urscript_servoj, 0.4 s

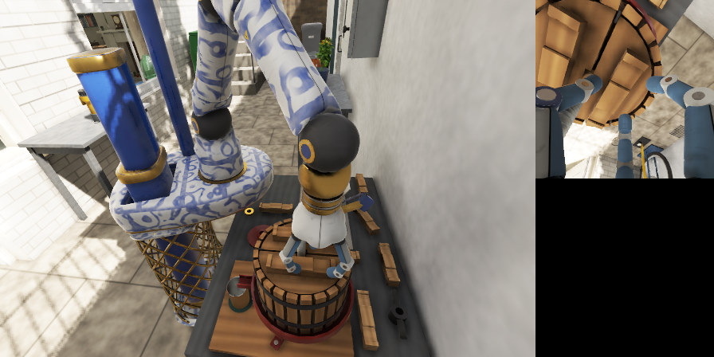R joints 62 26 -7 104 3 53 39, 225 -411 302, -3 3 -100, -33 -94 -2, 57, tips 0 -37 147, 31 18 147, -31 18 146. Torso joints 506. Base. Camera 117 -675 701, 10 80 -58, 98 -18 -8
servoj([1.0831, 0.4582, -0.1240, 1.8099, 0.0540, 0.9164, 0.6800])
rq_move(153)
set_thumb([0.000, -0.037, 0.147])
set_index([0.031, 0.018, 0.147])
set_middle([-0.031, 0.018, 0.146])
set_torso([0.506])
set_base([0.000, 0.000, 0.0000])

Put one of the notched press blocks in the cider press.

servoj([0.9391, 0.4106, -0.1069, 1.7671, 0.0433, 1.0075, 0.8474])
rq_move(144)
set_thumb([0.000, -0.039, 0.147])
set_index([0.034, 0.019, 0.147])
set_middle([-0.033, 0.019, 0.146])
set_base([0.000, 0.000, 0.0001])
